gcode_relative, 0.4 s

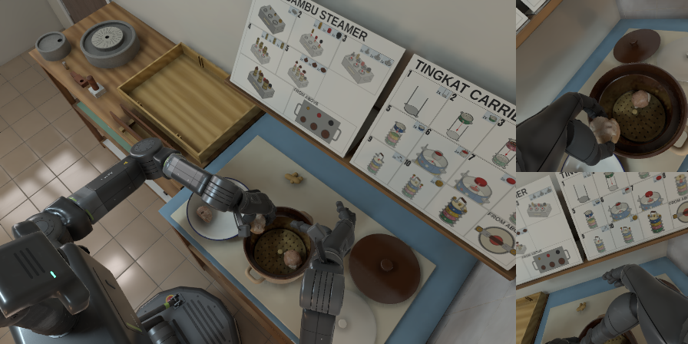R 546 -146 381, 16 78 -61, 96 -27 -10, 96, tips 15 -12 123, 21 106 124, 4 106 125, -13 107 122, -28 104 102. L 466 -12 192, -17 -4 -98, -96 24 16, 37, tips 15 -22 124, 23 -72 125, 6 -76 125, -10 -43 56, -22 -42 50. Base. Camera 271 -315 1140, 28 40 -87, 78 -63 -4

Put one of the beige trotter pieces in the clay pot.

T1 G91 G1 X-0.1 Y0.5 Z0.1
T2 G91 G1 X2.0 Y-4.3 Z-2.3 A1.1 B-0.1 C0.0 S22.5
